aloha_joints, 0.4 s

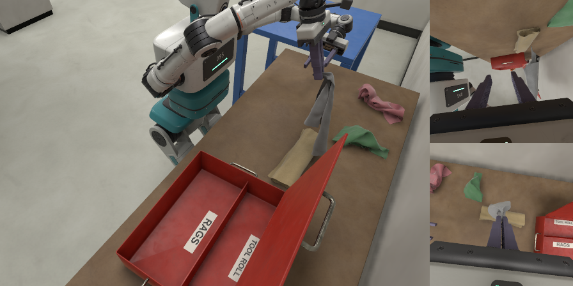R joints 141 2 -107 51 123 -96 44, 532 -27 368, 36 1 -93, 4 -100 0, 4. L joints 80 74 -71 85 155 -87 -79, 436 258 193, -6 -94 -34, 100 -6 0, 50. Torso joints 286. Base. Camera 704 -803 904, -38 53 -76, 81 59 1
[1.393, 1.285, -1.245, 1.478, 2.713, -1.512, -1.386, 0.39, 2.453, 0.035, -1.875, 0.886, 2.146, -1.679, 0.769, 0.03, 0.286, 0.000, 0.000, 0.000]

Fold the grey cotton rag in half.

[1.392, 1.285, -1.246, 1.478, 2.712, -1.510, -1.387, 0.39, 2.558, -0.041, -1.819, 0.883, 2.224, -1.779, 0.926, 0.01, 0.287, 0.000, 0.000, 0.000]
